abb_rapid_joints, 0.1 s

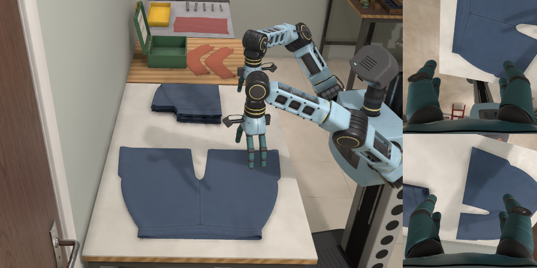R joints 153 33 -126 86 -42 100 131, 436 -188 1059, 0 0 -100, 0 100 0, 112, tips 19 -66 131, 19 66 131, -19 66 131, -19 -66 131. L joints 136 4 -139 33 -31 110 -72, 547 164 1083, 0 0 -100, 0 -100 0, 112, tips 19 66 131, 19 -66 131, -19 -66 131, -19 66 131. Torso joints 509. Base. Camera 966 1231 1914, -20 -80 -56, -97 22 3
T_ROB_R: MoveAbsJ [152.7,32.8,-125.6,85.6,-41.7,100.4,130.5], vmax, fine, tool0;
T_ROB_R: g_MoveTo 111.7;
T_ROB_R: Set_thumb [18.6,-65.8,131.2];
T_ROB_R: Set_index [18.6,65.7,131.2];
T_ROB_R: Set_middle [-18.6,65.7,131.2];
T_ROB_R: Set_ring [-18.6,-65.7,131.2];
T_ROB_L: MoveAbsJ [136.2,4.0,-139.4,32.9,-31.3,109.5,-71.8], vmax, fine, tool0;
T_ROB_L: g_MoveTo 111.7;
T_ROB_L: Set_thumb [18.6,66.1,131.0];
T_ROB_L: Set_index [18.6,-66.1,131.0];
T_ROB_L: Set_middle [-18.6,-66.1,131.0];
T_ROB_L: Set_ring [-18.6,66.1,131.0];
Set_torso [508.9];
Set_base [0.0,0.0,0.0];

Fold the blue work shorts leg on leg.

T_ROB_R: MoveAbsJ [152.6,32.8,-125.6,85.4,-41.7,100.5,130.4], vmax, fine, tool0;
T_ROB_R: Set_thumb [18.6,-64.8,131.2];
T_ROB_R: Set_index [18.6,64.7,131.2];
T_ROB_R: Set_middle [-18.6,64.7,131.2];
T_ROB_R: Set_ring [-18.6,-64.7,131.2];
T_ROB_L: MoveAbsJ [136.2,4.0,-139.4,33.0,-31.3,109.5,-71.7], vmax, fine, tool0;
T_ROB_L: Set_thumb [18.6,65.1,131.1];
T_ROB_L: Set_index [18.6,-65.1,131.0];
T_ROB_L: Set_middle [-18.6,-65.1,131.0];
T_ROB_L: Set_ring [-18.6,65.1,131.0];
